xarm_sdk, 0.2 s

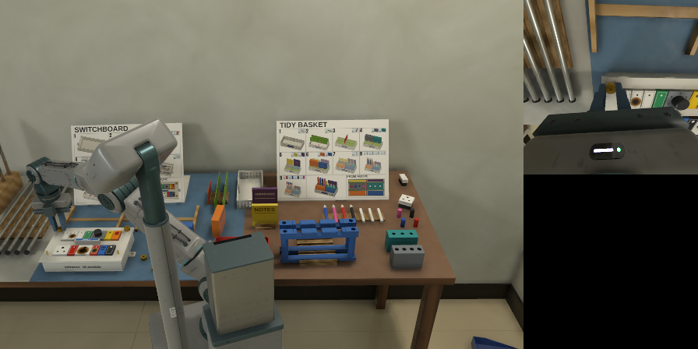R 527 457 71, 1 0 -100, -21 -98 0, 17. Base. Camera -884 161 1064, 81 -24 -54, -30 -95 -2
arm.set_servo_cartesian([527.2, 456.8, 70.7, -179.8, -0.4, -12.2])
arm.set_gripper_position(135)
base.move(0.0, 0.0, 0.0)

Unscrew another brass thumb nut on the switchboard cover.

arm.set_servo_cartesian([527.6, 456.1, 70.4, -179.9, -0.3, 20.3])
arm.set_gripper_position(4)
